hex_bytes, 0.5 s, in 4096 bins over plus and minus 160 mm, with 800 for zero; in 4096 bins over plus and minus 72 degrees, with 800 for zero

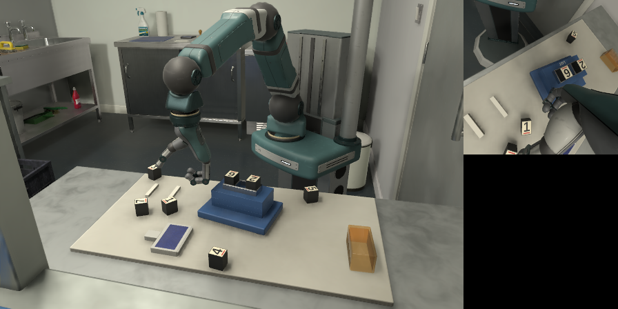R -135 390 750, -60 80 6, 80 60 -8, 53, tips 15 0 124, 23 67 95, 5 69 100. Base. Camera 1321, -1 41 91, 100 2 0

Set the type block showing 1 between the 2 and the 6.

7B27348C28005A74E373E800800800800800800800800800800800800
